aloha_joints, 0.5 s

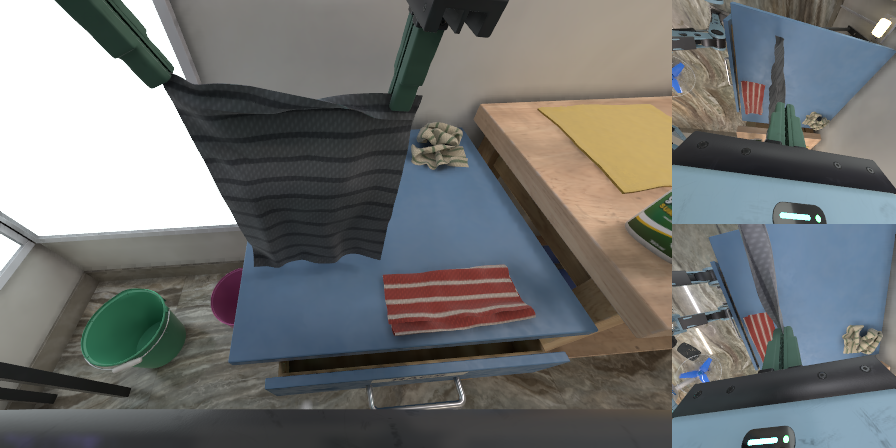R joints 144 24 -77 95 -70 102 -18, 467 -65 449, 9 11 -99, 99 8 10, 2. L joints 144 44 -72 104 118 -97 -16, 447 156 481, 12 -33 -94, 99 9 10, 1. Torso joints 358. Base. Head 0 52. Camera 206 0 573, 62 0 -79, 0 -100 0
[2.514, 0.776, -1.252, 1.821, 2.058, -1.693, -0.280, 0.01, 2.507, 0.422, -1.338, 1.660, -1.213, 1.780, -0.321, 0.02, 0.358, 0.000, 0.000, 0.000, 0.000, 0.906]

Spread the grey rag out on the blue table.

[2.514, 0.775, -1.253, 1.820, 2.059, -1.694, -0.280, 0.00, 2.507, 0.422, -1.338, 1.660, -1.213, 1.780, -0.322, 0.04, 0.358, 0.000, 0.000, 0.000, 0.000, 0.906]
